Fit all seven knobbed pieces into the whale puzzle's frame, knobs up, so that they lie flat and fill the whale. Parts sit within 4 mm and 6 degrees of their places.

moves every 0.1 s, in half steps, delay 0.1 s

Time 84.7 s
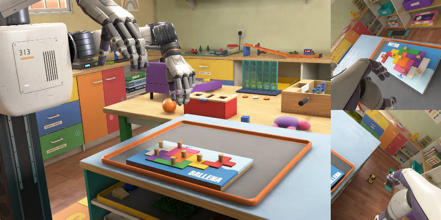C515 R476522434500600500580500439096t515488623i521606624m504606625r487607622l472604602e385504419 L507566529500600500463501593047t515484624i524422625m506422625r490459566l479461559e491520634

hold
hold
hold
hold
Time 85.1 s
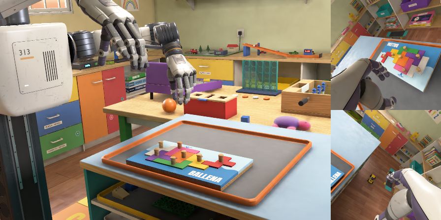C515 R476522434500600500580500439096t515488623i521606624m504606625r487607622l472604602e385504419 L507566529500600500463500593047t515484624i524422625m506422625r490459566l479461559e491520634

hold
hold
hold
hold
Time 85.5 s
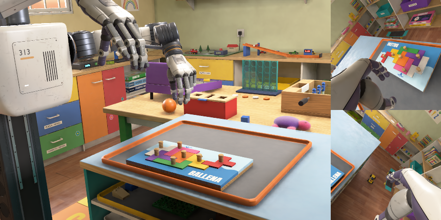C515 R476522434500600500580500439096t515488623i521606624m504606625r487607622l472604602e385504419 L507566529500600500463500593047t515484624i524422625m506422625r490459566l479461559e491520634

done
